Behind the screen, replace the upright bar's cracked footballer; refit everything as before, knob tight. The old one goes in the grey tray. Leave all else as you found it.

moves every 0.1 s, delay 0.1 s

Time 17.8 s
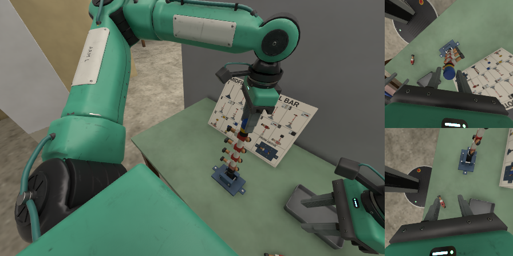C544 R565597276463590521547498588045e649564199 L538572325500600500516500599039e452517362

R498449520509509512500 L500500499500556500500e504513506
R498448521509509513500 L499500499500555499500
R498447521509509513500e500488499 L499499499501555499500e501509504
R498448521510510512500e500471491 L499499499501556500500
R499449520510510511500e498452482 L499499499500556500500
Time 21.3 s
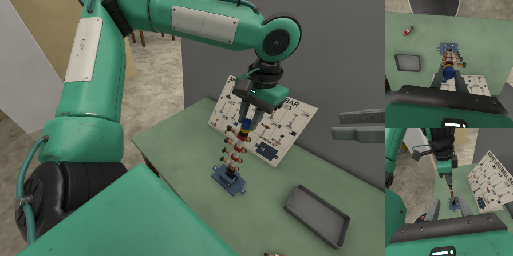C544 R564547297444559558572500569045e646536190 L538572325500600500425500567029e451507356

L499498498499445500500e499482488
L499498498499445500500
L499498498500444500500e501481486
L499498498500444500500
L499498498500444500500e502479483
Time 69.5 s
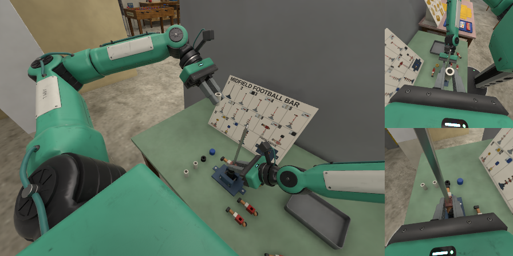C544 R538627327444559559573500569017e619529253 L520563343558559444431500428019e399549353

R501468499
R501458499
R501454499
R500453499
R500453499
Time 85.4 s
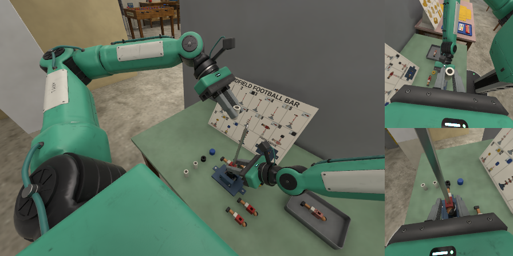C544 R537626327445559559573500569035e615524255 L531564328558559444431500428019e407545357

R518494483
R525495481
R527500487
R526508497
R526516509
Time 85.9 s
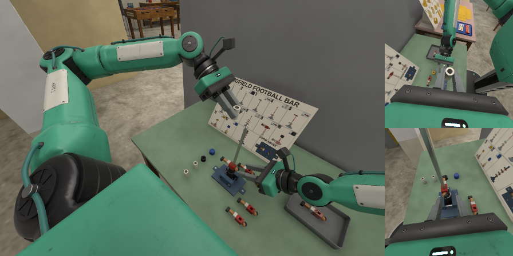C544 R550626321445559559573500569035e628529242 L531564328558559444431500428019e407545358

R527523518
R527525522501500500500
R525524521
R519518516
R512510509
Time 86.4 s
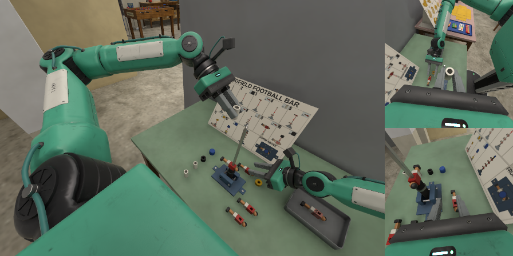C544 R563639331444559558572500569035e638557234 L531565328558559444431500428019e406545357

R505504504
hold
hold
hold
R498505501 L508499495
R497512503500501500500 L516499492
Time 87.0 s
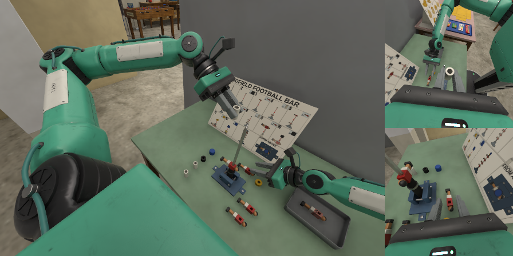C544 R564640332444559559572499569035e639561233 L531564328558559444431500428019e408545358

R496518504 L519500491
R494521505 L517500491
R494517504 L512501493
R497510502 L506503495
R499504500 L502506497
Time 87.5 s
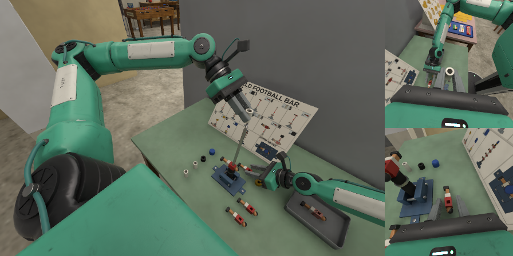C544 R562650335445559559573500568035e636568237 L539565324558559444431500428019e415542361

R499502499500501500478 L500510497
L500517498e500503501
L500525499e500504501
L500533499
R500497499 L500538498
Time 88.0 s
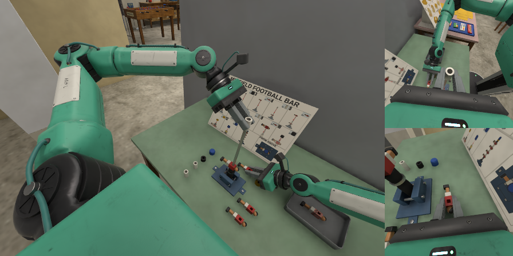C544 R562651335445559560574500568018e636568238 L540573324558559444431500428019e415544361

R500491499 L500540498
R500481498 L499540498
R499467498 L499541498
R497455496500499500500 L499540498e505511503
R495448495 L500540498e508511504
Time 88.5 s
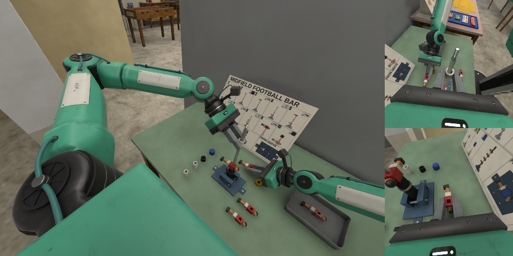C544 R561641335445559560574500568018e636555238 L540597324559559444431500428019e416552363

R493446493 L499540498e507511505
R492446493 L499537498
R492448492e497465489 L499533498
R492448492e497469485 L499524498e506510503
R493446492e497469483 L499513498e505503502
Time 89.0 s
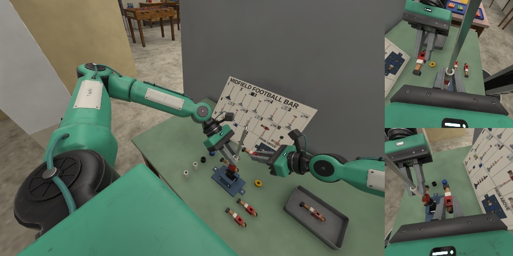C544 R558613332445559559573500568018e634531233 L540618324559558444431500428019e419559364

R493445493e497471483 L499504498
R492447492e497475483 L499502498500500500519
R492447493e497477483
R492448492500499500500e497479483 L499499499
R490450490 L495497505
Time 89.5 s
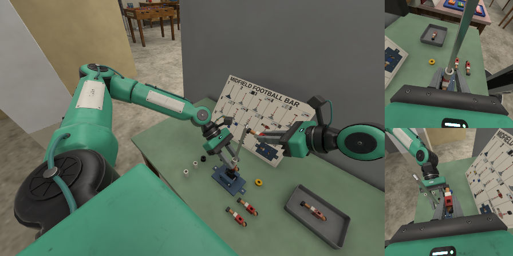C544 R555587329445559559573500568018e632516225 L540620324559558444431500428038e419559365

R486456487 L487497511
R479468482 L472496515
R475480478 L459494517
R477492480 L451494511
R483498484 L448495504
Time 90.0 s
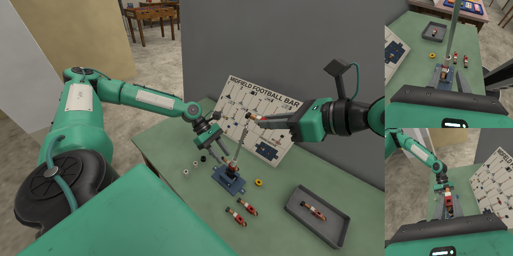C544 R545566321445559559573500569018e624500217 L526618331559558444431500427038e401561355

R492500491 L447497501
L448501499
L453511498
L460522498500501501500
L471535499
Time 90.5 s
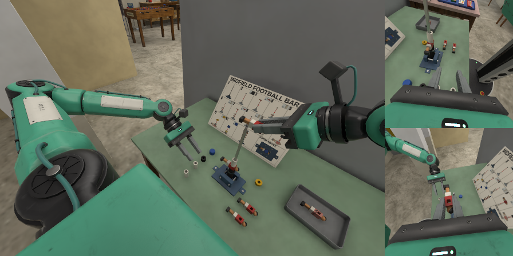C544 R542567318444559559573500569018e623498217 L499621332559558444431501427038e380562336

L483541499
L492535498
L497523498
L500511499
hold
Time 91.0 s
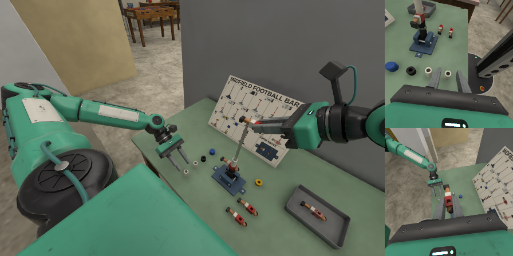C544 R542567318445559559573500569018e623498216 L492638332559558444431500428038e381562338

L500499499
hold
hold
R496500506 L502505497
R493500514 L504512495
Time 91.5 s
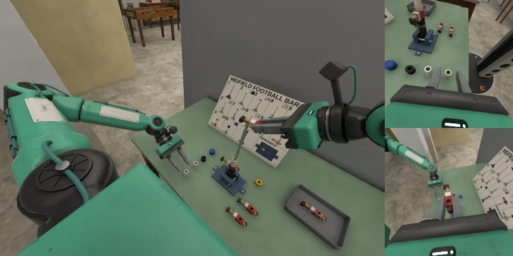C544 R541567319444559559573500569018e623498218 L493639332559559444431500428038e382562339

R492501518 L505518495
R493501517 L505521494
R495501511 L504517494
R497501505 L503510495
R499503500 L502504497
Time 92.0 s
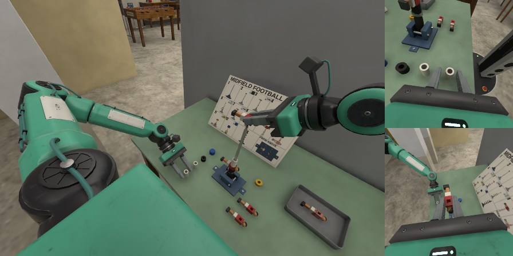C544 R538568327444559559573500569018e620499225 L495648329558558444431500428038e387564343

R500505499 L500501498501500500478
R500506499 L500500499
R500506498
hold
hold
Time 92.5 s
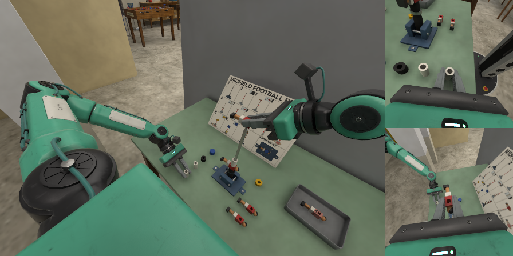C544 R538571327445559559573500569018e619499227 L495649329559559444431500428019e387564344

R500499499 L500499499500500500496
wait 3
R500507498 L500491499
R500516498 L501482499
R499528498 L504468499
R500537499 L507457499
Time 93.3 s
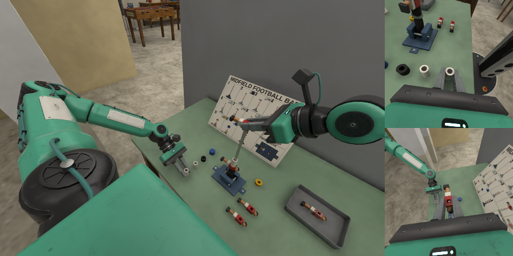C544 R538576327445559559573500569018e618500230 L496644329558559444431500428019e385563341

R500542499 L512451498
R500543499 L518450498
R500543499e496518525 L520451499
R499542499e500523524 L521451499
R500539499e500524522 L521451498
